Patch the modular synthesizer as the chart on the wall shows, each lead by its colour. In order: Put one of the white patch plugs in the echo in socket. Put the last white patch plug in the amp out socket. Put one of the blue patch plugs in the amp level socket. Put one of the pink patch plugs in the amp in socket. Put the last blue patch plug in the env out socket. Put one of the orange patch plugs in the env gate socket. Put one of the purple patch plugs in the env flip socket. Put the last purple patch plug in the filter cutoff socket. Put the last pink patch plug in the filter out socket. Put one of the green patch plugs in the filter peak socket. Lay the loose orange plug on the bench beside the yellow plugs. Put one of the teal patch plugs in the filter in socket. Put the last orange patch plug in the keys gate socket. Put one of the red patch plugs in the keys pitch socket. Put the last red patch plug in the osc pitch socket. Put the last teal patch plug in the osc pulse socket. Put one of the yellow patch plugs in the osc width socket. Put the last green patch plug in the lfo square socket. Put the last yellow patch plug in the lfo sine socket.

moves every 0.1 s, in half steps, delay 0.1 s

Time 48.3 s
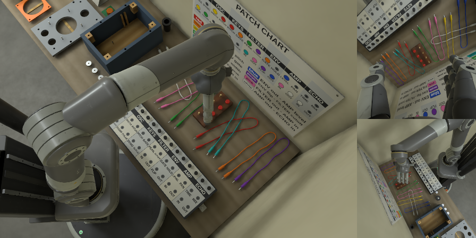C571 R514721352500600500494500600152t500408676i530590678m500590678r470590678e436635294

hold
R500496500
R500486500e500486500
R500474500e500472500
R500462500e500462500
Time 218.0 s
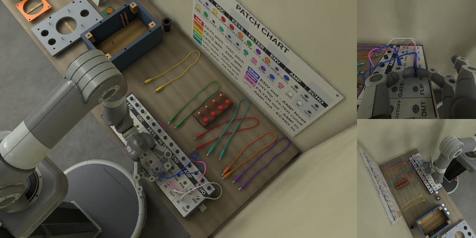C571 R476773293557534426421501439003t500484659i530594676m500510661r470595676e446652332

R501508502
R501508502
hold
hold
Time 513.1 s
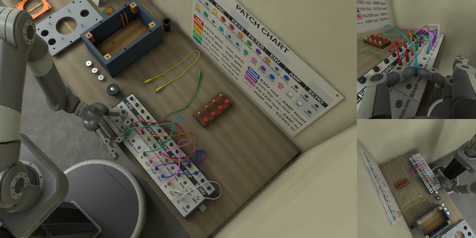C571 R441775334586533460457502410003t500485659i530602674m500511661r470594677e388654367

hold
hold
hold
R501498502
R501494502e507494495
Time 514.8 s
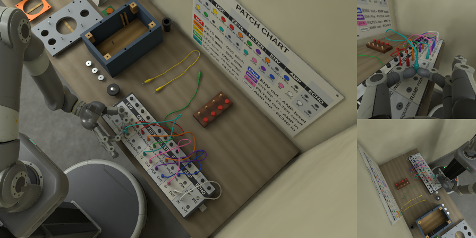C571 R440770335588527460458501409003t500485658i530600675m500511662r470592677e386653367

R486468512505498535500t500510494m500484490e553402434
R490480508506496547500t500511492m500481487r500501500e577394413
R493494509509496555500t500513491m500478485
R493504509507496555500t500515490i500501499m500475483
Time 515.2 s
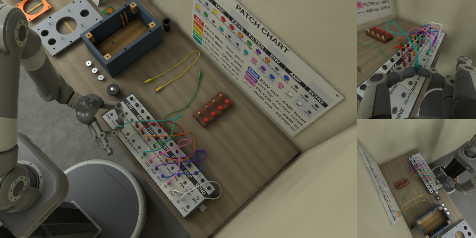C571 R437765338577553463461493408003t500485658i530607671m500511662r470594676e396634353

R494510507507496555500t500517489m500473480
R498512505509496555500t500518487m500471477
R501512504508496553500
R501514504508496553500
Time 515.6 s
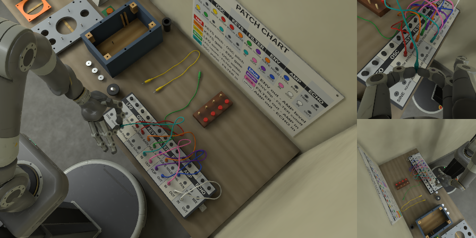C571 R436767339550581469469483406003t500486658i530603673m500512662r470594677e410619332

R501512504507498551500
R503508503506498547500
R504506500508496546500
R504506500508496546500
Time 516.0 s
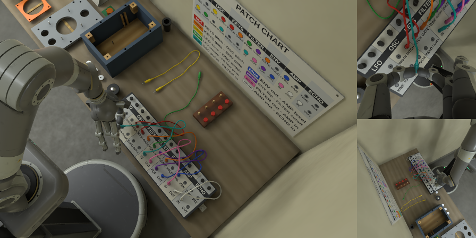C571 R435769340523594473477478405003t500486658i530603673m500512662r470594677e423616315

R506506500508498546500
R506508500506498547500
R504510500507498549500e594566422
R503518501506498536500e581568433
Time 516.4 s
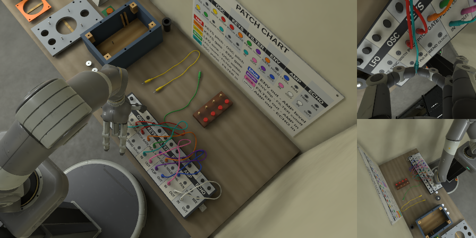C571 R436771340486597478489477403003t500486658i530603673m500512662r470594677e439622300

R503526501504500516500e554556461
R496526501t500516489m500473480e531536486
R496520501t500514490i500504498m500475482r500499500e515518500
R500512500t500511493i500502499m500480487r500495502e506508504
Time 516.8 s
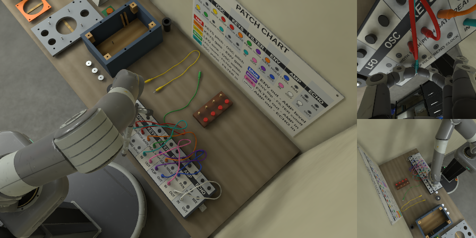C571 R435776340475595480492478403003t500485658i530603673m500512662r470594677e452634290

R502506499t500508495i500502499m500484490r500497501e503504501
Ri500501499r500499500
Ri500501499r500502499
Ri500503498m500486491
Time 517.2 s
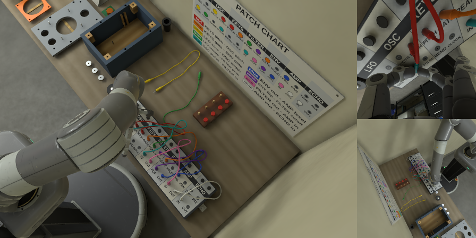C571 R436777340475595481492478403003t500485658i530604673m500511662r470591678e453635291

Rt500503498i500503498m500493496r500501500
Rt500499500i500502499m500501500r500499501
Rt500498500m500502500r500498501
Rt500497500m500504500
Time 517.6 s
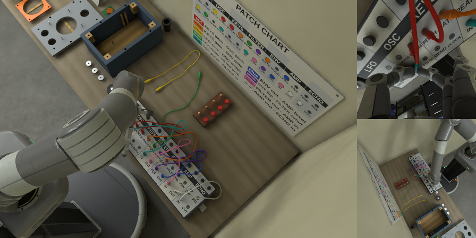C571 R436777340475595481492478403003t500485658i530603673m500512662r470592677e453635291

Rt500495500m500505500
Rt500493500i500508494m500507499r500512494
Rt500496500i500512491m500505499r500520490
Ri500509493r500521488
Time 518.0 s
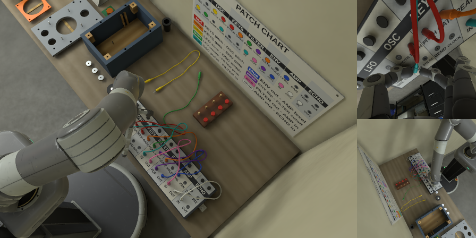C571 R436777340475595481492478403015t500479658i530606671m500518661r470597675e452635291

Ri500516488r500518488
Ri500514489r500514489
Ri500510492m500500499r500510492
Ri500505496r500506495
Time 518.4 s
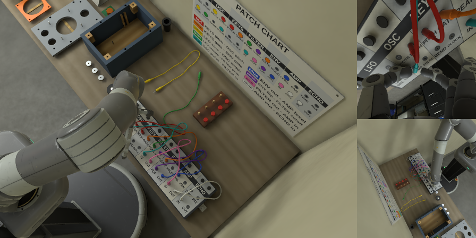C571 R436777340475595481492478403018t500478658i530618663m500520661r470620661e452635291

Ri500505496
Ri500505496
R504498499507500506500i500504496
R507498497513502512500e522522446
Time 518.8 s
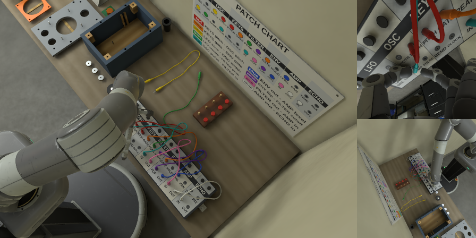C571 R436777340474595481493479403018t500478658i530623659m500519660r470624657e452635291

R511502496515504516500i500503497e532540425
R512506497517502517500i500505496e532550425
R510508498514502514500e522540442
R508506499510502509500i500502498
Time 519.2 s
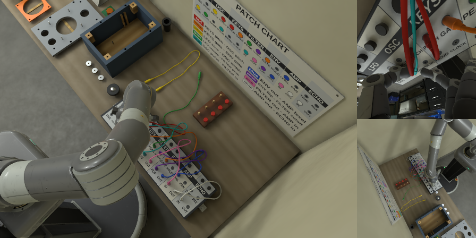C571 R438778340463593493493489401018t500478658i530624658m500519660r470624657e458643277

R504504500
R502504499501502502500
hold
R500502500500500500500
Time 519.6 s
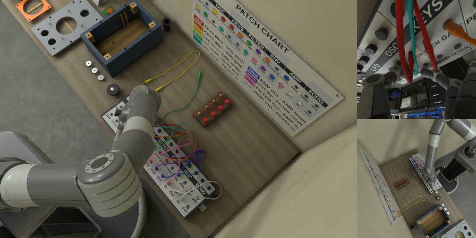C571 R439778340460592496492492401017t500479657i530625657m500519660r470624657e460646272

hold
R497500499500500494500
R494498500499500487500
R492498501500500485500
R490500502501500482500
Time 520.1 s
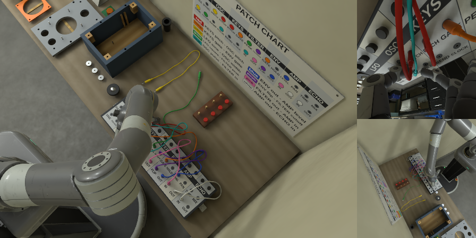C571 R438778340465594497492493401017t500479658i530625657m500519660r470624657e458643273

R494500500501500487500
hold
hold
hold
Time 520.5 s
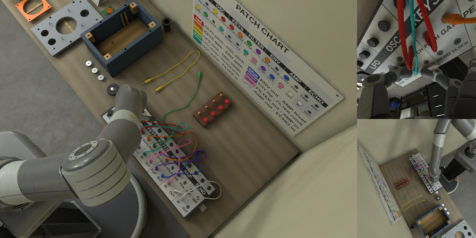C571 R437778340473596497491495401018t500479658i530625657m500519660r470624657e455638276

hold
Rt500505500m500495500
hold
Rm500495500
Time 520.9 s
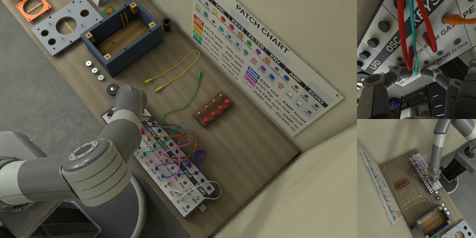C571 R437778340473596497491495401016t500479658i530625657m500518660r470624657e455638276

Rt500504500m500495500
Rm500495500
Rt500503497i500498502m500493496r500499501
Rt500509493i500494505m500483489r500494505
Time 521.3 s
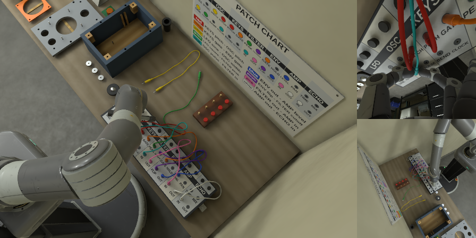C571 R437778340473596497491495401007t500484659i530625657m500514661r470624657e455638276

Rt500515489i500493506m500475482r500493506
R500498500t500516490i500492506m500475483r500492506
R500492500t500517490i500492506m500474483r500492506
R500482500499500498500i500492506r500492506
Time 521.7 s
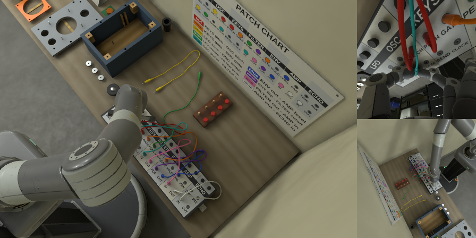C571 R437778340473596497491495401004t500485657i530618663m500512659r470617663e455638276

R500472500i500492505m500473482r500492505
R499464498t500517489i500492505r500492505
R499452498i500492505r500492505
R500446500i500492505r500492505
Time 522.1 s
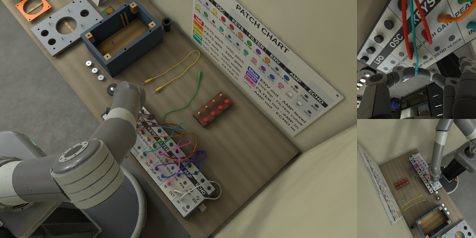C571 R437772340474597497491495401004t500485657i530608670m500512660r470607670e452633274

R500444500i500492504r500492504e482478471
R500452500e491494462
R502474499e499502477
R500494500i500496501r500497501
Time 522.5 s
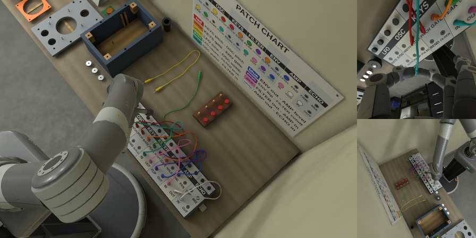C571 R437760340474597497491495401004t500485657i530598675m500512660r470598675e447628268

hold
hold
hold
hold
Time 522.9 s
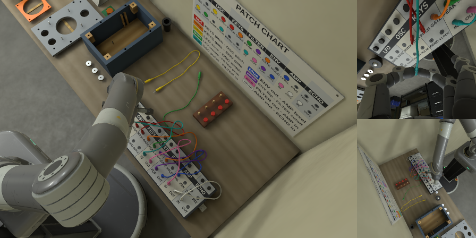C571 R437759340474596497491495401004t500485657i530594676m500512660r470595676e448629267

hold
R498478501493498494500
R497456503486496486500
R494450507474498474500
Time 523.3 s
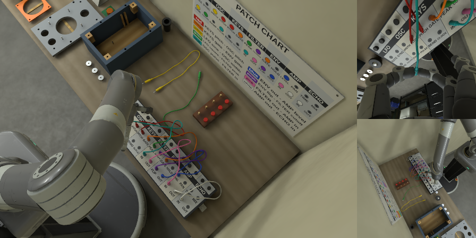C571 R437756340477597494492491401004t500485657i530594676m500512660r470595676e446627269

R492454507466500464500
R493450509468504457500
R494448507471508454500
R499470498476512451500
